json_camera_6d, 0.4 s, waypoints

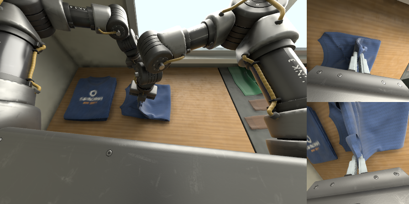R -66 -10 524, -24 42 87, 96 21 17, 6. L -59 -172 618, 25 43 86, 96 -1 -28, 7. Base. Head 6 60. Camera 619, 0 -50 -87
{"right": {"position": [-0.066, -0.010, 0.524], "rotation": [0.110, -0.882, 0.458, 0.964, 0.207, 0.167], "gripper": 0.006}, "left": {"position": [-0.059, -0.172, 0.618], "rotation": [0.110, -0.901, 0.420, 0.961, -0.012, -0.277], "gripper": 0.007}, "base": [0.000, 0.000, 0.000], "head": [0.100, 1.051]}

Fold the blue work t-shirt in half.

{"right": {"position": [-0.014, -0.030, 0.477], "rotation": [0.109, -0.872, 0.477, 0.977, 0.183, 0.112], "gripper": 0.006}, "left": {"position": [-0.005, -0.193, 0.571], "rotation": [0.109, -0.889, 0.444, 0.961, -0.020, -0.275], "gripper": 0.007}, "base": [0.000, 0.000, 0.000], "head": [0.098, 1.051]}
